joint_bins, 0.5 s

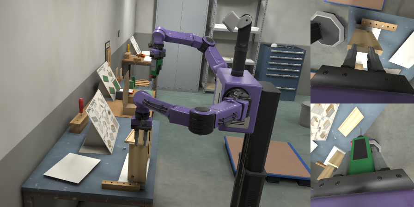R joints 151 54 45 95 81 120 28, 477 -332 463, 0 0 -100, -64 -77 0, 46. L joints 92 58 85 107 57 105 106, 489 247 236, 0 1 -100, 100 2 0, 30. Torso joints 826. Base. Camera 355 1509 878, 6 -94 -33, -99 -9 7

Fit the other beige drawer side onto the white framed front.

128 127 128 127 128 128 128 98 126 127 127 127 128 125 129 80 128 128 128 128
